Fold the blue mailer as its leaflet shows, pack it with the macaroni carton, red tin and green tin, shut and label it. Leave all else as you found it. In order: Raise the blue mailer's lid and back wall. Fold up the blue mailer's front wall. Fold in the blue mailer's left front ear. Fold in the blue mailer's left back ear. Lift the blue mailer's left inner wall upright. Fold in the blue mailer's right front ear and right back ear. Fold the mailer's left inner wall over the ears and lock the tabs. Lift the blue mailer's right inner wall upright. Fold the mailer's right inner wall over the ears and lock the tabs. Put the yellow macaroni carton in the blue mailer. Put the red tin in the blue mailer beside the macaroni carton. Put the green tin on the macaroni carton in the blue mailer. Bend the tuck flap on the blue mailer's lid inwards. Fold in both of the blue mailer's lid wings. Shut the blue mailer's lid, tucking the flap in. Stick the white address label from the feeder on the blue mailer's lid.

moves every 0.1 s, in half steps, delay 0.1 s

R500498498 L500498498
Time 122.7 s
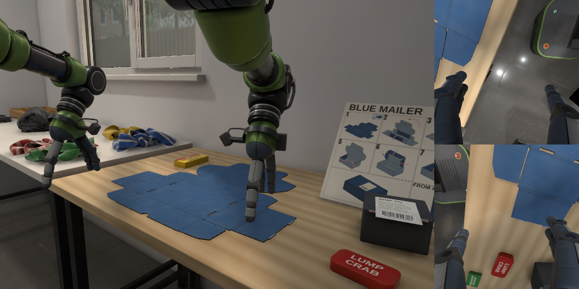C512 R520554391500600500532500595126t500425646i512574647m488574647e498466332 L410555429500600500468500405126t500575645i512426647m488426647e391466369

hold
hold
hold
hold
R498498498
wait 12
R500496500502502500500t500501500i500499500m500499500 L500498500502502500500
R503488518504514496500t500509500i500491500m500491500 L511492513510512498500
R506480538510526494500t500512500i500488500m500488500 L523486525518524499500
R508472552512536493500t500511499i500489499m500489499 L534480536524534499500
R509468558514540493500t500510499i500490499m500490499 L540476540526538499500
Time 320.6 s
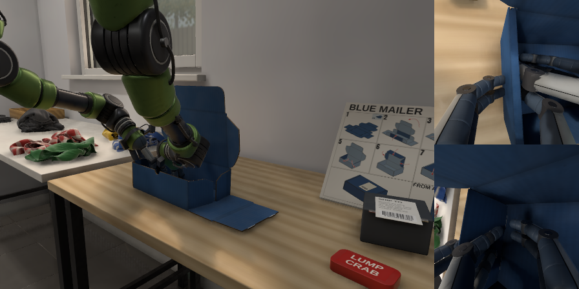C512 R459572484480571568573557462009t500487645i512514647m488513646e465483379 L446569482539591514564484425006t500515643i512491644m488492644e373490417

hold
Rt500496502m500508503
Rm500510504
Rt500496502m500513505 Lt500479489i500519490m500516492
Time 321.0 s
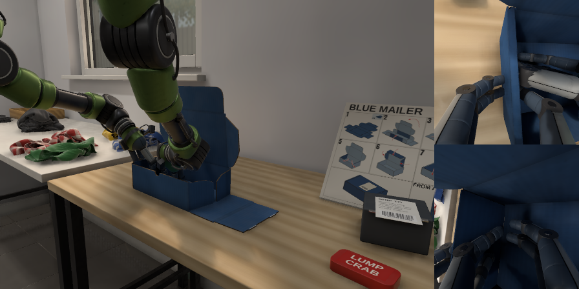C512 R459574485481571567574556462006t500487645i512514647m488506643e467480384 L446569482539591515564485425006t500514643i512490644m488492645e373490417

Rm500514505
Rt500495502m500516506 L500500500500500500500
R492508496502500502500m500518506
Rm500520506
Rt500495501m500521506
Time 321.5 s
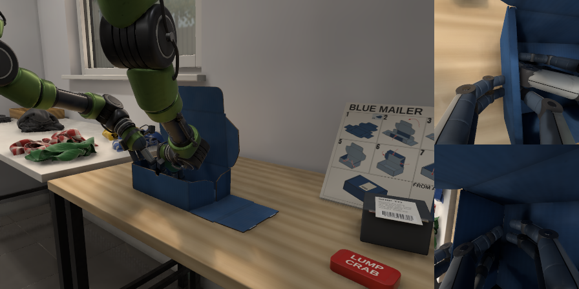C512 R459574485481572567574556461006t500486645i512514647m488506644e467480384 L446570482539591515565485425005t500514643i512491644m488492644e373490417

Rt500494501m500523507 L500500500500500500500
Rm500525507
Rm500527507
Rt500494502m500528508
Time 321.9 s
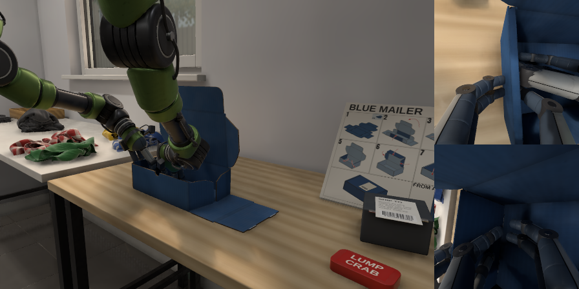C512 R459574485481572567573556461007t500486645i512514647m488506644e467480385 L446570482538591516565486425005t500514643i512491644m488492644e373490417

Rm500530508 L500500502500500500500
Rt500493502m500532508
Rm500533508
Rm500535507
Rm500536507
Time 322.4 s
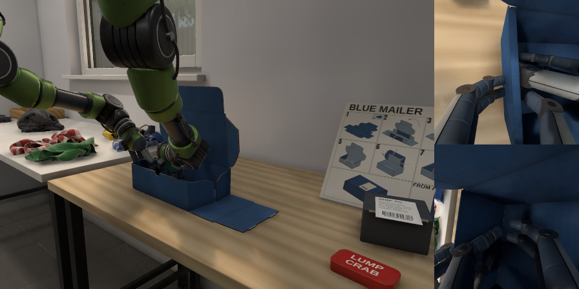C512 R459574485481572567573556461007t500486645i512514647m488507644e467480385 L446570482538591517565486425005t500514643i512491643m488493644e373490417

Rt500493502m500538507 Lt500489495i500509496m500507497
Rm500539507 L500500500t500501500i500500501m500500501
Rm500540507 Lt500501500i500499500m500498500
Rm500542507 Lt500501500i500499500
Rt500491503m500543507
Rm500544507
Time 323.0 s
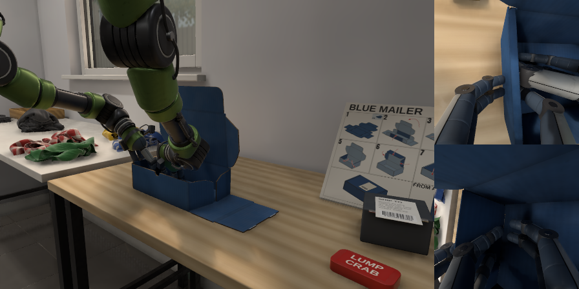C512 R459573485480571567573556462007t500487645i512514647m488508644e467480385 L446570482538591516565486425009t500516644i512489644m488490644e373490417

Rm500545506 L496484498496502498500
Rt500490503m500546506 L490454492
Rm500547506 L485426485i500501499m500501500
Rt500489503m500548506 L481412483
Rm500549505 L481420485492500498500t500499500
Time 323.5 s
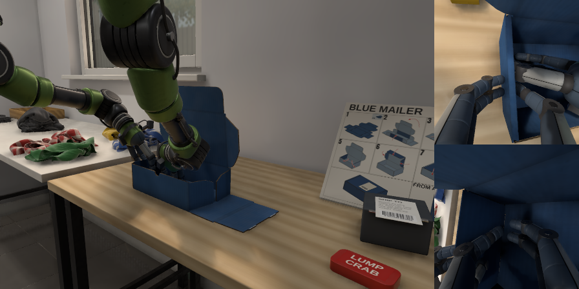C512 R459573485480571567573557462007t500487645i512514647m488508644e467480385 L445564481539591515564484425010t500516643i512489644m488490644e372490414

Rt500488503 L484438489480496493500t500498500
Rm500550505 L488458495468494491500i500498500m500498500
L492474500460492488500t500501501i500496502m500494501
Rt500487503 L496484502456492488500t500503502i500494503m500493502
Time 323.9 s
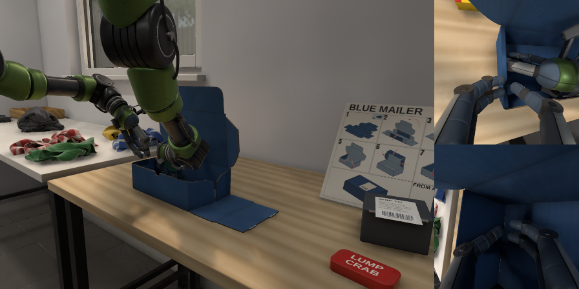C512 R459573485480571567573557462007t500487645i512514647m488508645e467480385 L442552478542591508565476428008t500515643i512489643m488491644e370489411

L496488500454490488500t500504502m500494502
Rt500486503 L496488500454490488500i500496501
L496488502454490488500m500497501
L496490502455492486500
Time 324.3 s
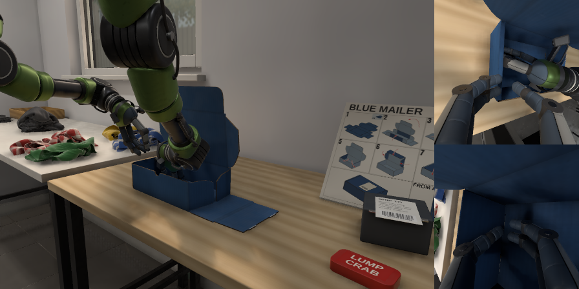C512 R459573485480571567573557462007t500487645i512514647m488508645e467480385 L441549477548587488566455440017t500518645i512484646m488484646e374490417

Rt500485504 L498490502455492486500
L504498492459494482500
L521512479463496476500
L525526475473498475500
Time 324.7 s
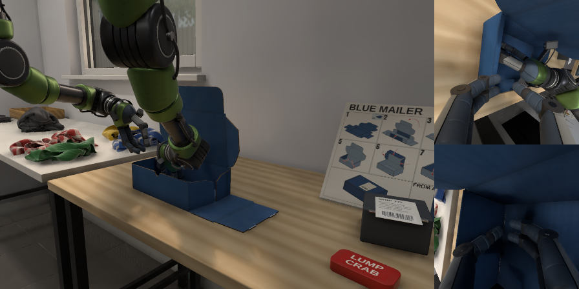C512 R459573485480571567573557462008t500486645i512514647m488508644e467480385 L441547477556577469564436457019t500519646i512482646m488482647e376490423

L521532481
Rt500484504 L508534492
L502536498
L500532500
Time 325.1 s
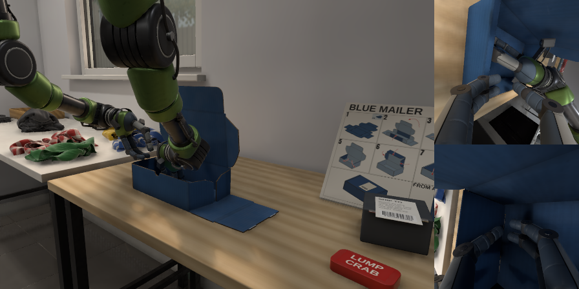C512 R459573485480571567573557462008t500486645i512514647m488508644e467480385 L445551473564566461556425466019t500519646i512482646m488482647e377490427

Li500497502
Rt500484503 Li500493503m500491503
Li500489504m500487504
Li500487505m500484505
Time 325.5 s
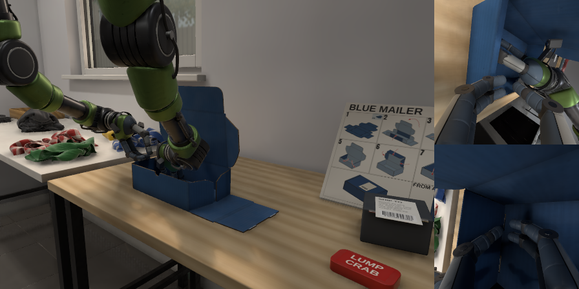C512 R459573485480571568573557462009t500486646i512514647m488509645e467480385 L444554474564566461556425465010t500519646i512491643m488492643e377489429

Li500485505m500482506
Li500483506m500480506
Li500481506m500479506
Li500480505m500477506
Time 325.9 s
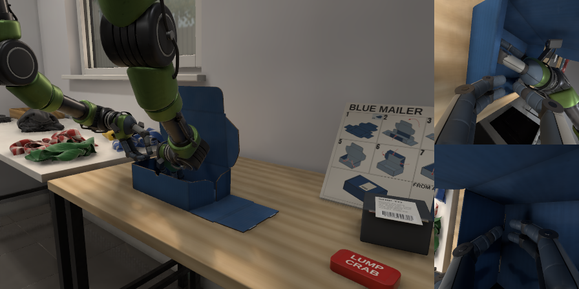C512 R459573485480571568573557462009t500485645i512514647m488509645e467480386 L444554474564566462557425465011t500519646i512490644m488491644e377489429

Li500479505m500476506
Rt500483503 Li500478505m500475506
L504520496i500478505m500474505
L504522498i500477505m500473505
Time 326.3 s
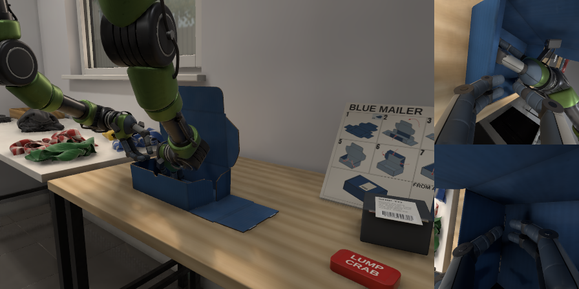C512 R458573485480571568573557462009t500485645i512514647m488509645e467480386 L444553473564566462557425465013t500519646i512488645m488489645e377489428

L502526498i500476505m500472505
L502528498i500475505m500471505
L502530498i500474505m500470505
Rm500549504 Li500473505m500468505
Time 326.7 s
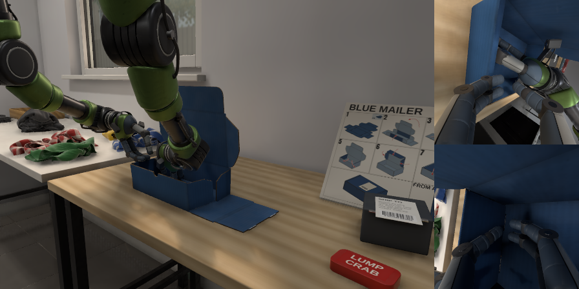C512 R458573485480570568573557462009t500485645i512514647m488509645e467479386 L445553473564566462557425465014t500519646i512487645m488488645e377489429

Rm500549504 Li500471505m500467504
L504528498i500470505m500466504
L504528496496500498500i500469505m500465504
Li500468505m500463504
Rt500484504 Li500467505m500462504
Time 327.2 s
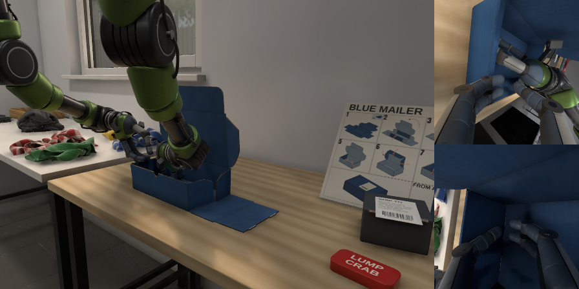C512 R458573485480570568573557462010t500485645i512514647m488511645e467480386 L444554474564567462557426465014t500519646i512487645m488488645e378489429

Li500466505m500462504
Li500465505m500461504
Li500464504m500460503
Li500464504m500459503
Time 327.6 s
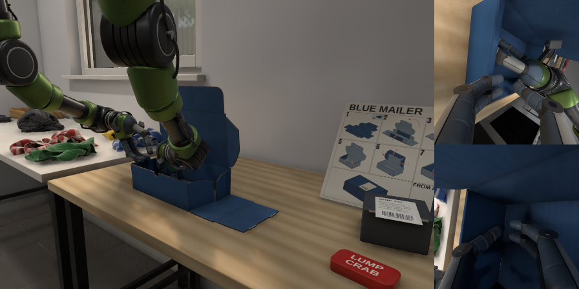C512 R458573485480570568573557463010t500485645i512514647m488511645e467480386 L445553474564566462557425465015t500519646i512487646m488487646e377489429

L502526498t500503500i500461503m500456502
R496510496 L498508502t500510500i500452500m500447499
R496502496 L492484506t500510500i500450499m500445498
R500486490 L485462511i500450497m500449497
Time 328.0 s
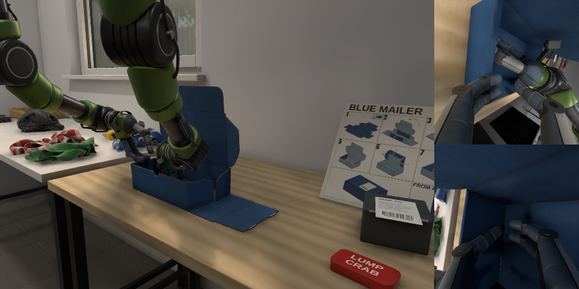C512 R458573485480570568573557463011t500484646i512514647m488511645e467480385 L445553473564566462556425465023t500522646i512482646m488483646e377489428

R505470484 L483452511
R513446471t500494501m500542503 L483460511i500469496m500469496
R522426457496502496500t500499500m500537502 L488474507i500482497m500482497
R520422447493506486500t500504499m500518499 Li500517502m500515502
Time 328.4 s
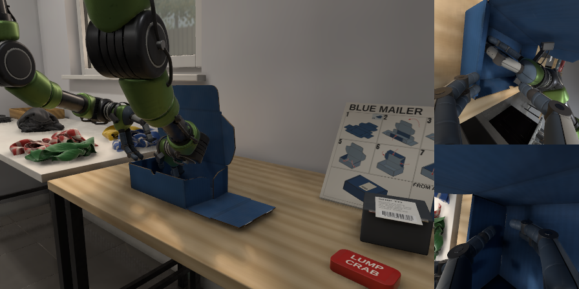C512 R459568483480571567573557462036t500472649i512514647m488536651e464485374 L443546476564566461556425466071t500529646i512440646m488441646e376490426

R517432439487512473500t500511498m500481500 L498494496502500500500i500532503m500532503
R513450435482516465500t500512497m500464498 L500498496512498509500i500531502m500531502
R511458436480518461500m500466497 L502502498523498517500i500519500m500520500
R511462438480518461500m500478496 L504504500533498524500i500509499m500510499
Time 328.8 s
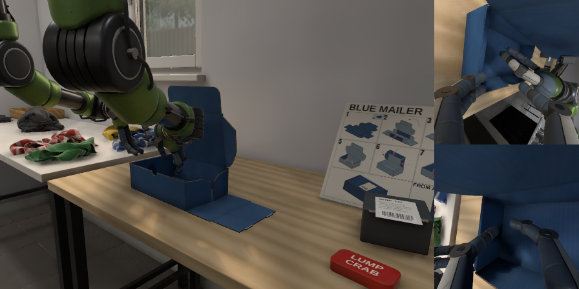C512 R462557474492577563577545455027t500480647i512514647m488536651e458489354 L442544476564567462557425465050t500529646i512463648m488462647e376490425

R511464438480518461500 L504504502537498526500
R511464438480518461500 L504504502539500526500
R515466439480518461500 L504504500539498526500
R531470429482518465500 L504504500539498526500
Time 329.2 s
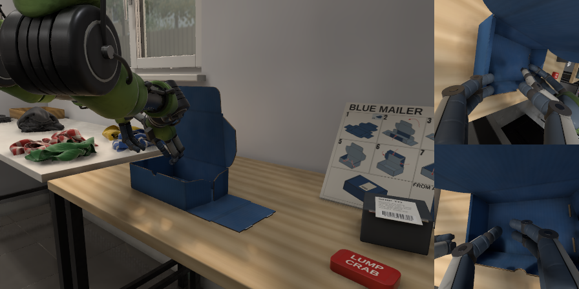C512 R465551464516583553579521443013t500484646i512514647m488515647e455490341 L443545477554581477567442453041t500529646i512471647m488472647e374490418

R552474418485516471500 L504504500539498526500
R576484409489510481500 L504504500537498526500
R592494406 L504504500537500528500
R602500407 L506504500537498528500
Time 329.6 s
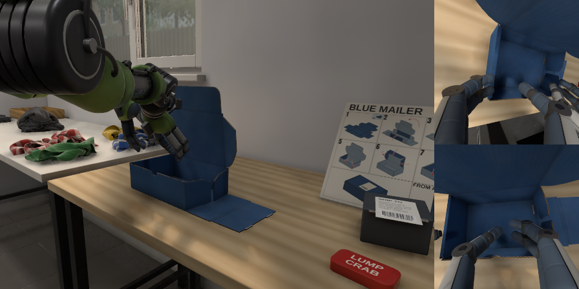C512 R472546451534583543576502435013t500484646i512514647m488514647e453489331 L443546477541591496574465443040t500529646i512471647m488472647e371489412

R604502409498500500500 L506504500539498526500
R604504409 L504504500539498526500
R602502409498502500500 L504504502539500526500
R602502409496502500500 L502506502537500526500
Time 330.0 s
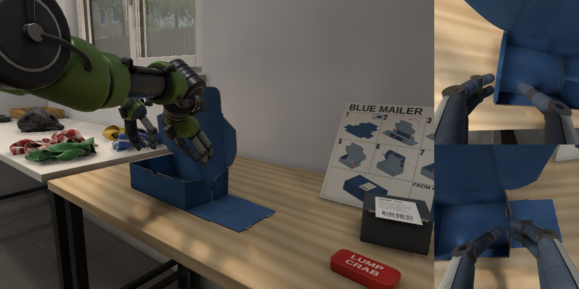C512 R490547436535584542576501435013t500484646i512514647m488514647e445487325 L444547478526595517578490439040t500529646i512471647m488472647e367489409

R600502412 L504506502537498526500
R575502435 L502504500527498517500
R542502464498500500500
hold
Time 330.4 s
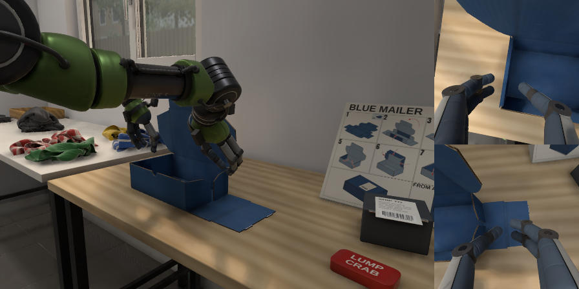C512 R506547422535584540575500434013t500484646i512514647m488514647e439487329 L444548479512593536579514440040t500529646i512471647m488472647e363488409

hold
hold
hold
Rt500498501i500503501m500502501
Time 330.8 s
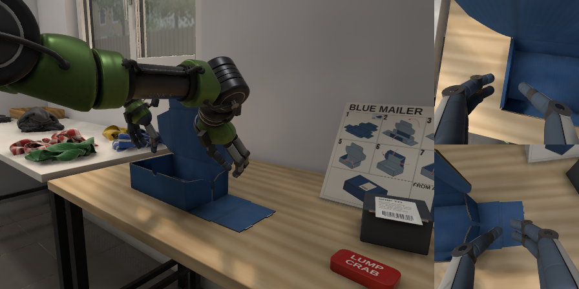C512 R508547421535585540576500434013t500484646i512514647m488514647e438487330 L444548479511592538579516440040t500529646i512471647m488472647e363488409

Rt500485504i500516504m500515504
Rt500464505i500535505m500535505
Rt500451501i500546501m500546501
Rt500460497i500544496m500545496
